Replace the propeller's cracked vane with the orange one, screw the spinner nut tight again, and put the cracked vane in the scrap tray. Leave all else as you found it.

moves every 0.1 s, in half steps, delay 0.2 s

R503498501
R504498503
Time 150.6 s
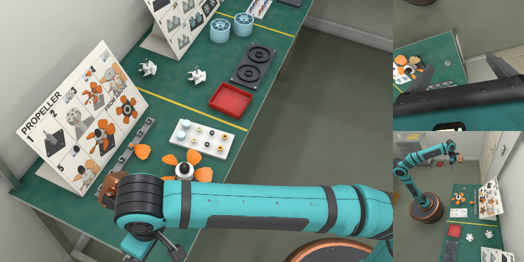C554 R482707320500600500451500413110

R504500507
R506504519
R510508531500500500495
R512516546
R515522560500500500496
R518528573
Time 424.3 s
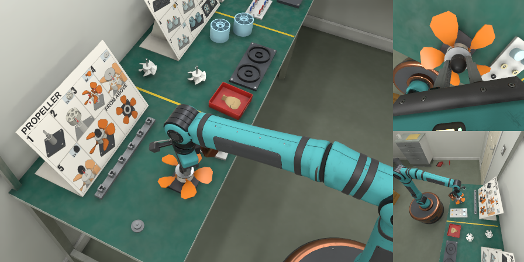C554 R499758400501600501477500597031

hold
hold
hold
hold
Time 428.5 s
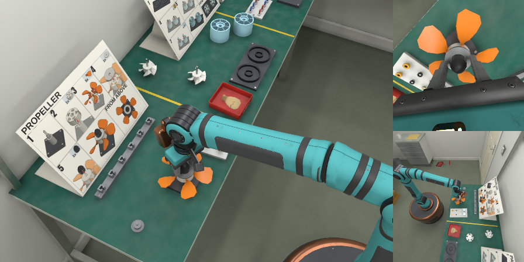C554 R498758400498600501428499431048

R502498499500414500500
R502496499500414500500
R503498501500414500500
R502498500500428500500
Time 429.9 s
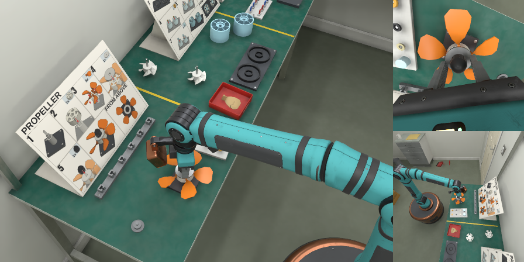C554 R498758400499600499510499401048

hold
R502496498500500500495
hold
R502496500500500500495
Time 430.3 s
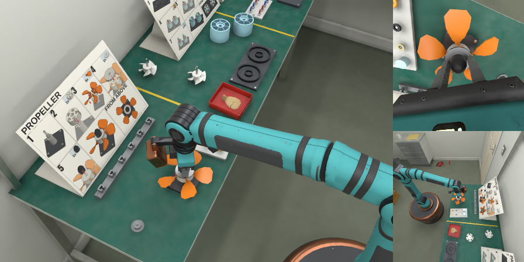C554 R498758400499600499510499401033

R500498500
hold
hold
R502498498500500500495
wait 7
R500498500
hold
hold
hold
hold
R502498498
hold
hold
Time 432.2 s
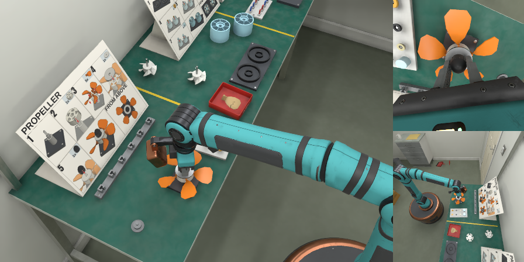C554 R498758400499600500510500401031

R502498498500506502500
R502498498500534502500
R502498500500566500500
R502498500500592500500
R502498500500606500500
R502498500500610500500
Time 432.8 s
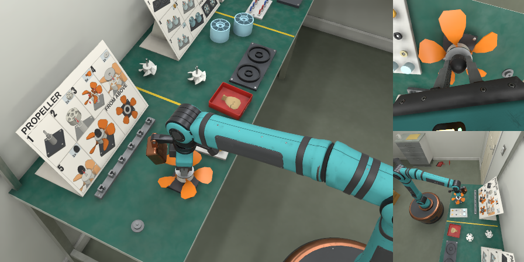C554 R498758400498600500484500401031

R502498499498612501500
R502498499498610501500
R502498499498610501500
R501498499499610501500
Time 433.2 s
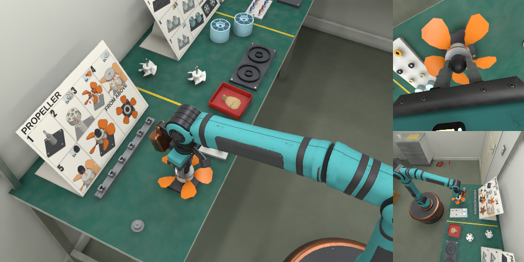C554 R498758400498600501437500422031

R501498498499612502500
R501498498499612502500
R501498498499612502500
R500498498498612502500
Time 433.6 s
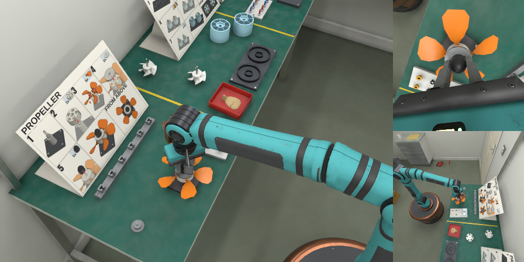C554 R498758400499600502404499471031

R500498500498612502500
R502498500498612502500
R502498500500610500500
R502498499500610500500
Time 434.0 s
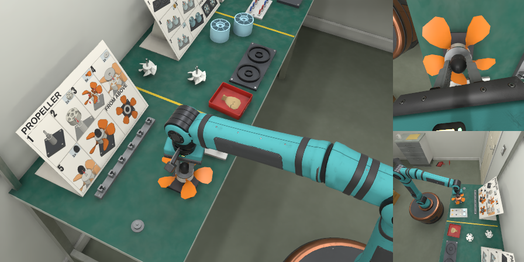C554 R498758400500600501405499530031

R502498499500610500500
R502498499500612500500
R501498499500612500500
R501498498499606502500
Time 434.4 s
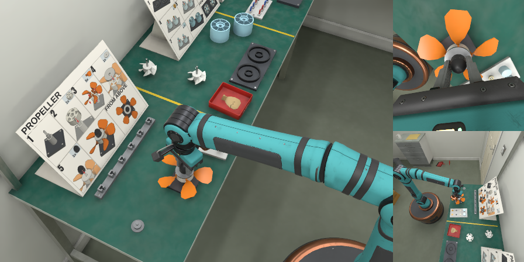C554 R498758400501600501438499578031

R501498498499578502500
hold
R500498498500518500500
hold
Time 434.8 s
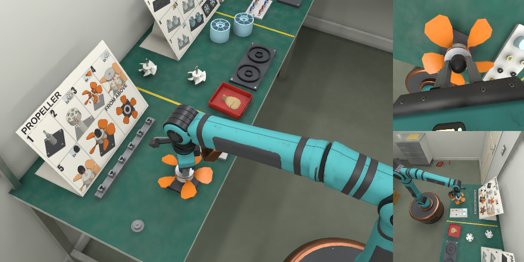C554 R499758400501600501486499599031

hold
hold
R502498498500500500517
hold
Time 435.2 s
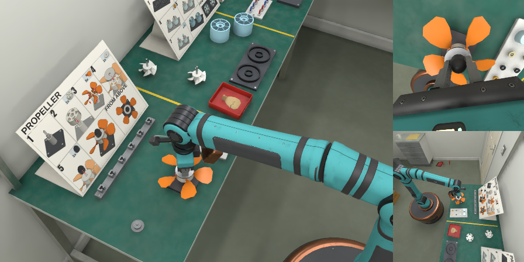C554 R499758400501600501490499600031

hold
hold
hold
hold
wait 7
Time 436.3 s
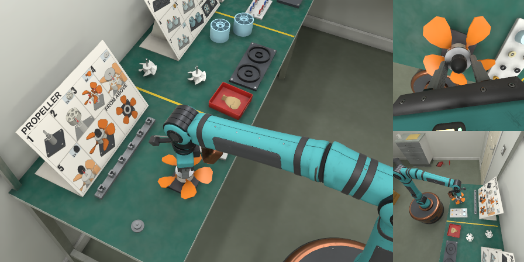C554 R499758400501600501490499600048

hold
R500498500500486500500
R500498500500462500500
R500498500500436500500
R502496500500422500500
R502496500502416500500
R502496501502414501500
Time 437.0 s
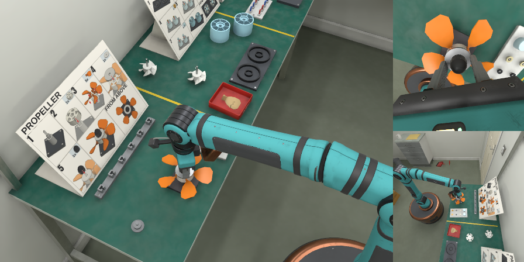C554 R498758400501600501476500597048

R503498499502414501500
R501498498500414500500
R501498498500414500500
R501498499500414500500
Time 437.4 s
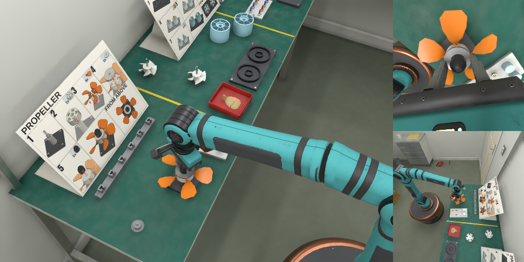C554 R498758400500600502435499576048

R503498500500414500500
R502498499500414500500
R502498499500414500500
R502498499501414502500
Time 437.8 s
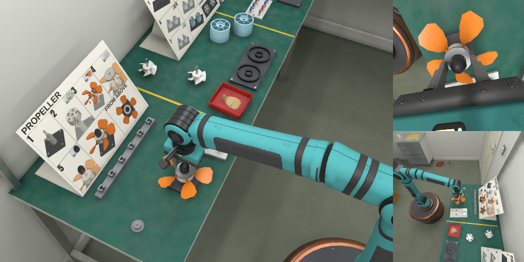C554 R498758400500600502408499539048

R502498500500414502500
R502498500500414502500
R502498498500414500500
R500498498502414500500
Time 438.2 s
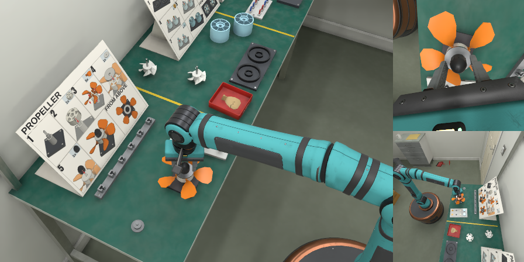C554 R498758400499600501400499493048

R501498498502414501500
R501496498502414501500
R501496498500414500500
R501498498500414500500
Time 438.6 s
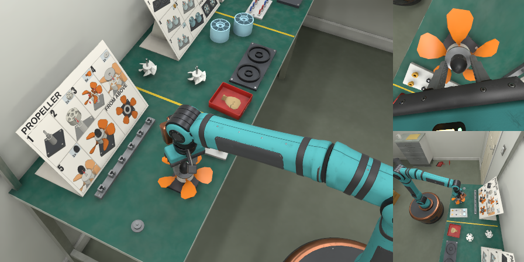C554 R498758400498600501414499449048

R501498499500414500500
R502498499500414500500
R502498499500414500500
R502498499500414500500
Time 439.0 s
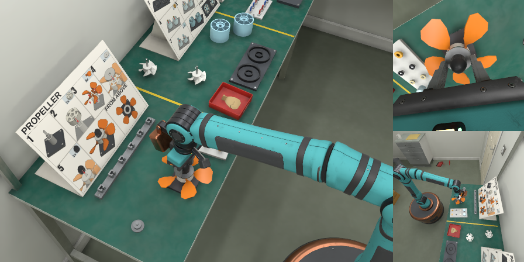C554 R498758400498600500446499416048

R502498499500414500500
R502498498500428500500
R502496498500452500500
hold
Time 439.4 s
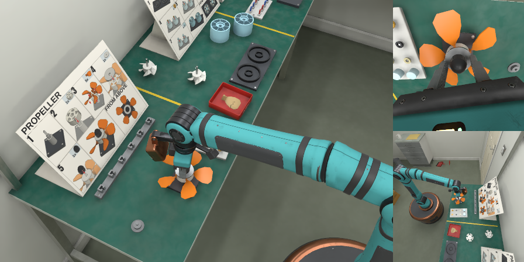C554 R498758400498600500489499401048

hold
R502498500
hold
hold
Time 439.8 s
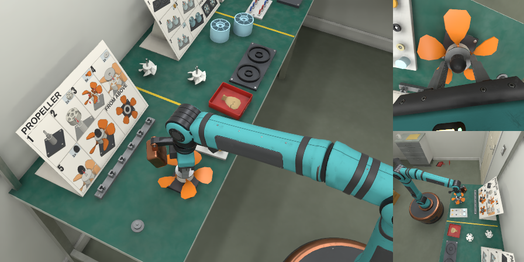C554 R498758400498600499510500401048

hold
R500498498500500500495
hold
R500498498500500500495
hold
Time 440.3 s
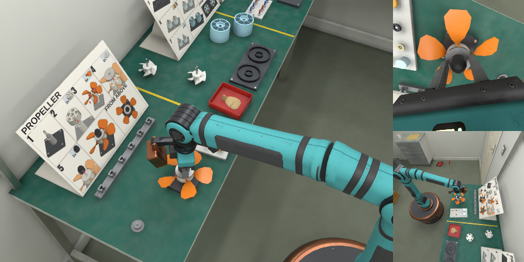C554 R498758400498600499510499401043

R502498500500500500495
hold
R502496500500500500495
hold
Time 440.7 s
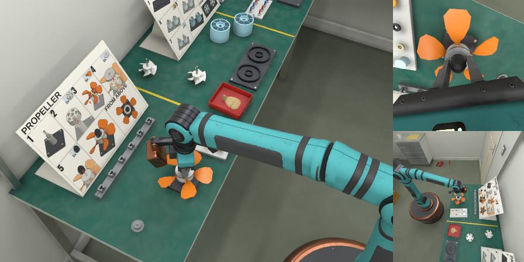C554 R498758400498600499510499401034

R502496498500500500495
hold
hold
hold
hold
hold
hold
hold
hold
R502496500
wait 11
R502496500500518500500
R502496498500550500500
R502496500500582500500
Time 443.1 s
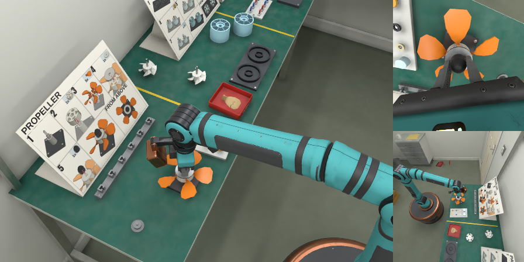C554 R498758400499600499510499401031

R502496500500600500500
R502496500500608500500
R502496500500610500500
R502496499500612500500
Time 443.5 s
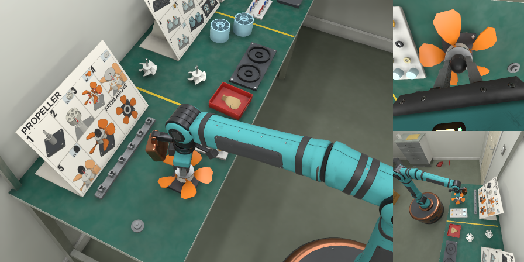C554 R498758400498600500477499403031

R502496499500612500500
R502496499498612501500
R501496499499610501500
R501496498499610502500
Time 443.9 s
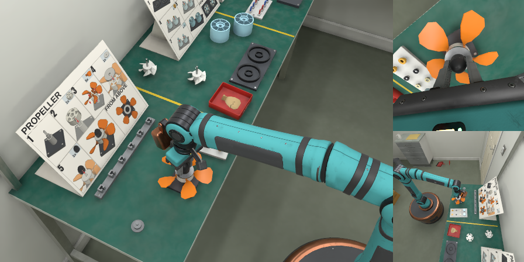C554 R498758400499600501426499432031

R503496499499610502500
R502496499499612502500
R502496498500612502500
R502496498500612502500
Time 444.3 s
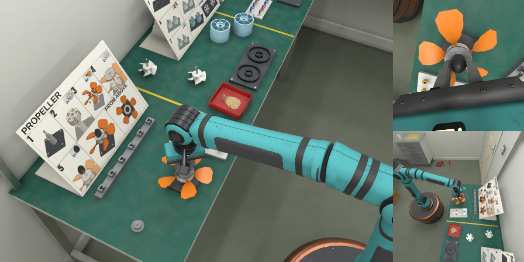C554 R498758400499600501401499485031

R502496500500610502500
R500496500500610500500
R500496500498610501500
R500496500498612501500
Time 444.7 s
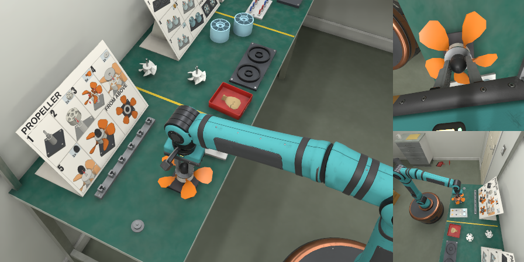C554 R499758400500600502410499544031

R501496499499612501500
R503496500500612500500
R503496499500594500500
R503496499500562500500
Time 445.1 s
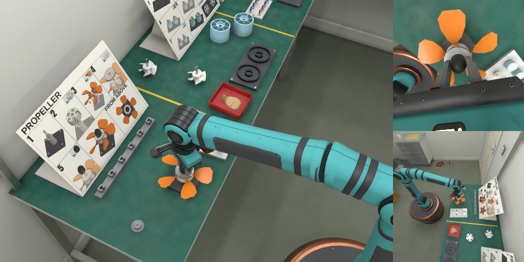C554 R499758400501600501450499587031

hold
hold
hold
hold
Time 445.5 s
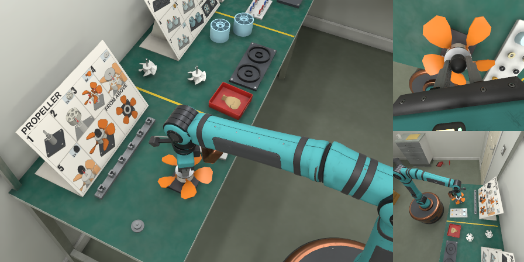C554 R499758400501600501489499599031

hold
R502496500500500500517
hold
hold
hold
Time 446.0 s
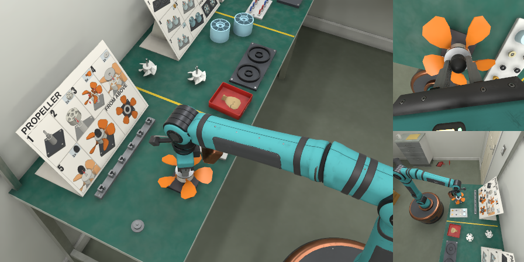C554 R499758400501600501490499600035

hold
hold
R502498498
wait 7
R500498498500500500495
hold
hold
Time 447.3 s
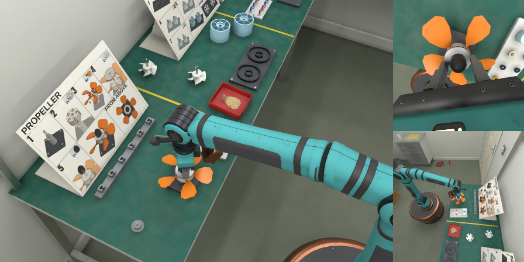C554 R499758400501600501490499600048

R502498500500500502495
hold
R502498500500500500495
hold
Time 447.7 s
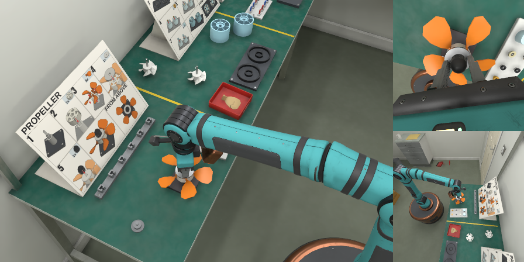C554 R499758400501600501490500600038

R502498498500500500495
hold
hold
hold
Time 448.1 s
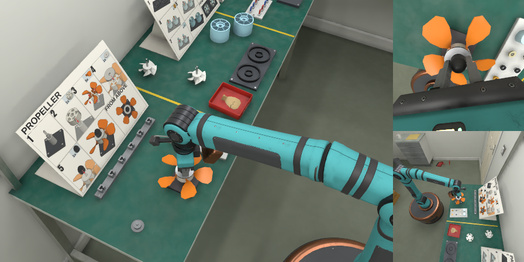C554 R499758400501600500490500600031

R502498500500500500495
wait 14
R502498500500500500517
hold
hold
hold
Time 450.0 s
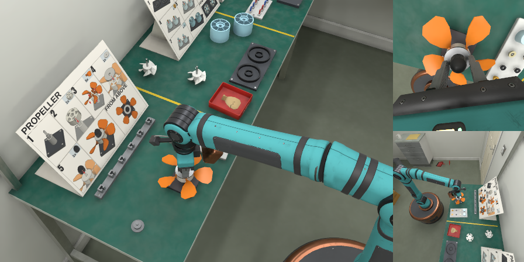C554 R499758400501600500490500600048

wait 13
R502498498500486500500
R502498498500462500500
R500498498500438500500
R500496498500422500500
R500496498500416500500
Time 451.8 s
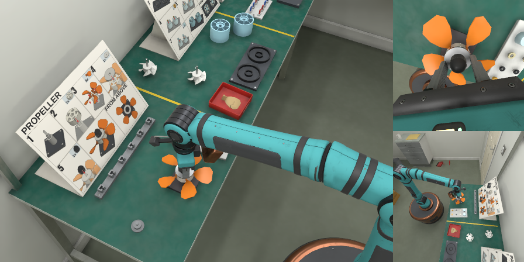C554 R499758400501600500480500598048

R503496499498414499500
R503498499498414499500
R503498499498414499500
R503498500500414500500
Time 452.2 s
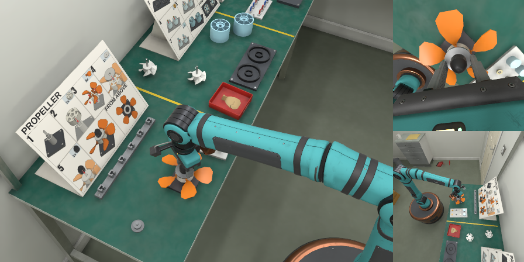C554 R499758400501600500445500583048

R501498499500414500500
R502498499500414500500
R500498500500414500500
R500498500500414500500
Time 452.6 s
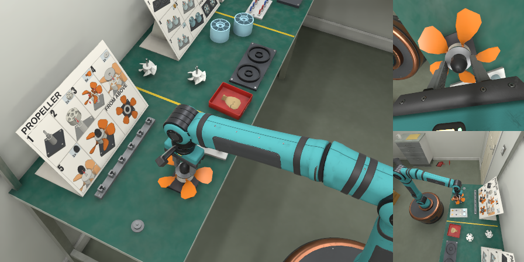C554 R499758400501600500413501550048

R502496499500414500500
R502498498500414500500
R502498498500414500500
R502498500498414500500
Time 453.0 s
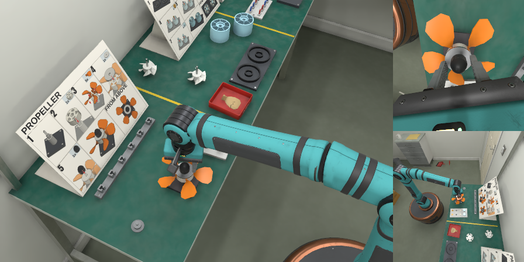C554 R499758400502600501400501505048

R502498500498414500500
R502498501498414499500
R503498499500414500500
R503496499500414500500
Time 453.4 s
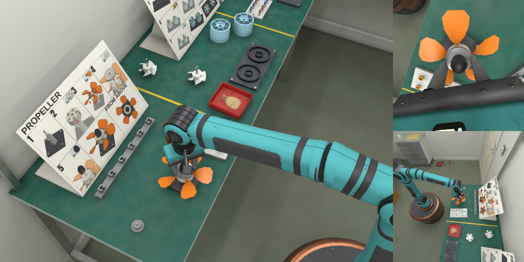C554 R499758400501600501411502455048

R503496500500414500500
R501496499499414499500
R500498500499414498500
R500498500499414498500
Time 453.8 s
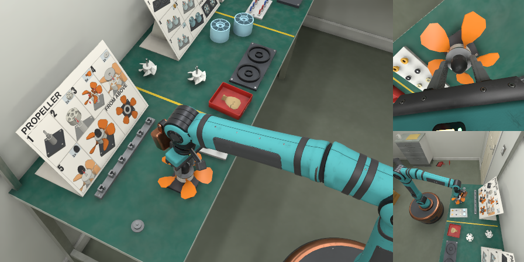C554 R499758400501600501436502423048

R502498499500414500500
R502498499500414500500
R502498500498428500500
R502498500498452500500
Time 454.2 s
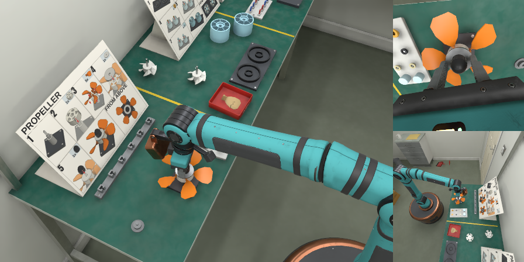C554 R499758400502600501477502403048

hold
R502498498500492500500
hold
hold
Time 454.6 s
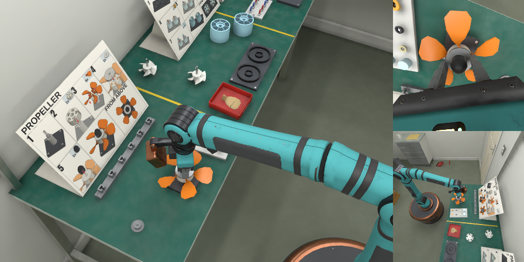C554 R499758400501600501509501400048

hold
hold
R502498500500500500495
hold
R502496500500500500495
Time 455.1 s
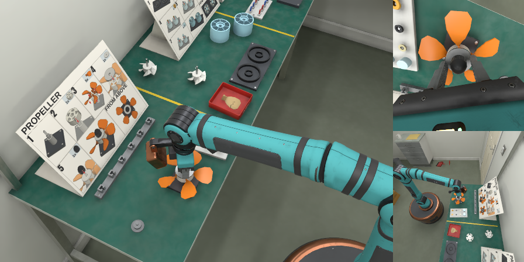C554 R499758400501600501510501401048

hold
R500496498500500500495
hold
R500498498500500500495
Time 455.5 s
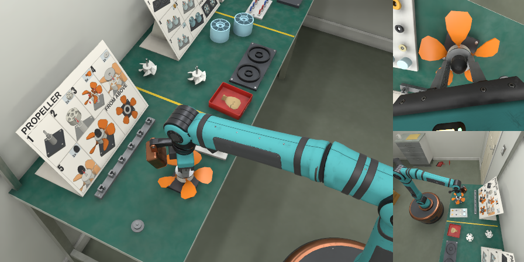C554 R499758400501600501510501401039

hold
R502498500500500500495
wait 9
R502498498
hold
hold
hold
hold
hold
hold
hold
hold
R500498500
hold
hold
R500498500500502500500
R502498500500514500500
R502498498500526502500
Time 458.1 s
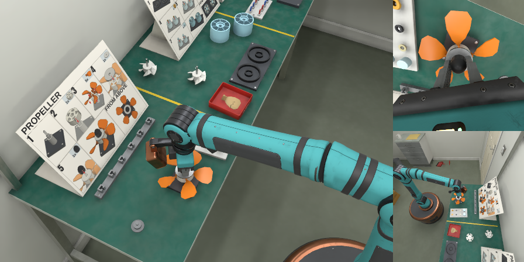C554 R499758400501600501510501400031

R502498498502536502500
R502498500502540502500
R502498500502542500500
R502498500502544500500
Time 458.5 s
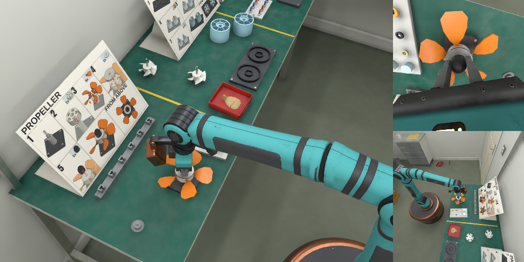C554 R499758400501600501497501400031

R502498500502544500500
R502498500502544500500
R502498500502542501500
R502498499502542501500
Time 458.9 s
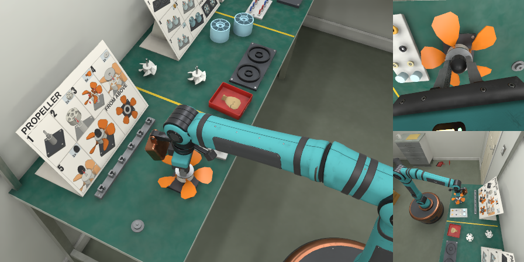C554 R499758400501600501474501403031

R502498499503542501500
R502498499502544499500
R503498501502544499500
R500498500502544499500
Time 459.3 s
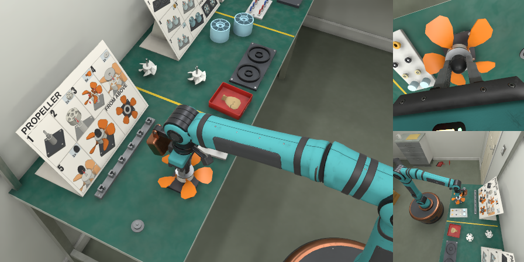C554 R499758400501600501453501412031

R500498500503542501500
R500498500503542500500
R500498500503542500500
R501496499503542500500
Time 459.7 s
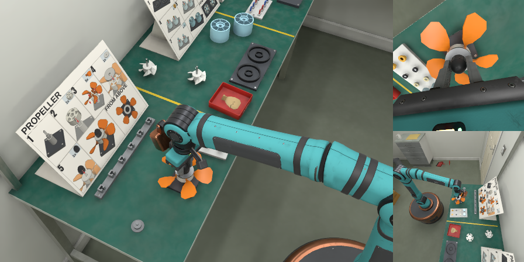C554 R499758400501600500434501425031

R503496500503530500500
hold
hold
hold
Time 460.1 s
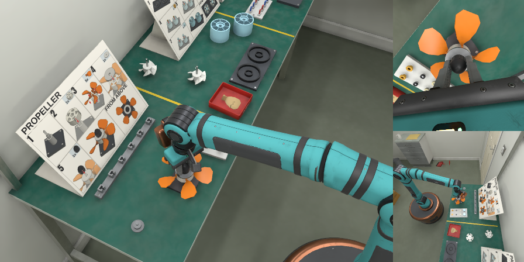C554 R499758400501600501420501440031

hold
R503496500501506498500
R501496498501532498500
R501496498501562498500
R501498498503588499500
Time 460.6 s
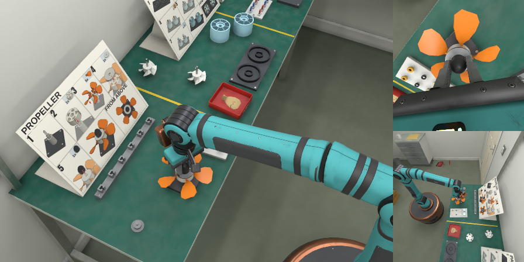C554 R499758400501600501417501444031

R501498498502598501500
R502498501502602501500
R502498500502602500500
R502498500502604500500
